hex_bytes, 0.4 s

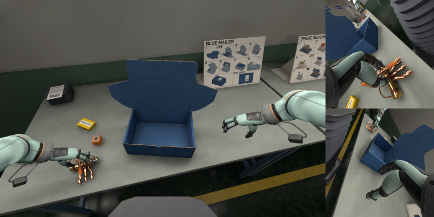R 276 432 262, 0 100 1, -94 0 34, 66, tips 12 0 105, 18 78 106, 3 79 105. L -327 530 185, 1 100 -1, -93 0 -38, 33, tips 13 -17 104, 17 -63 105, 4 -62 105. Base. Head 0 45. Camera 1443, 0 75 66, 100 0 0

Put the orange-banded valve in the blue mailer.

800800800800800800301800800800800800800800800800800800800800800800B9A8007B77FF80086D800801859800800800800800800
